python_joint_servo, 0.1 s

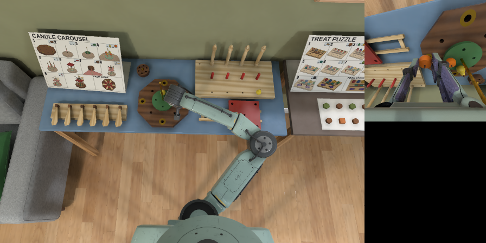R joints 46 106 -82 111 91 -92 75, 729 62 123, 27 -13 -95, 17 98 -8, 30. Torso joints 571. Base. Camera 251 56 1236, 33 1 -94, 2 -100 0
arm.servo_j([0.803, 1.855, -1.425, 1.940, 1.586, -1.611, 1.312])
arm.gripper.move(0.030)
torso.move(0.571)
base.move(0.000, 0.000, 0.000)

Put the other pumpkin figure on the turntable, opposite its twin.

arm.servo_j([0.598, 1.900, -1.473, 1.852, 1.638, -1.693, 1.693])
arm.gripper.move(0.022)
